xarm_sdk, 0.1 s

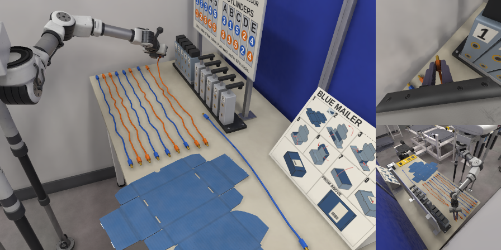R 817 502 83, 40 59 -70, 82 -57 -1, 14. Base. Camera 447 -968 847, 26 73 -63, 94 -33 0
arm.set_servo_cartesian([816.8, 501.7, 83.1, -179.0, -45.7, 54.2])
arm.set_gripper_position(111)
base.move(0.0, 0.0, 0.0)

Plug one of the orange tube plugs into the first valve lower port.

arm.set_servo_cartesian([817.5, 495.6, 85.7, -179.1, -45.5, 45.1])
arm.set_gripper_position(0)
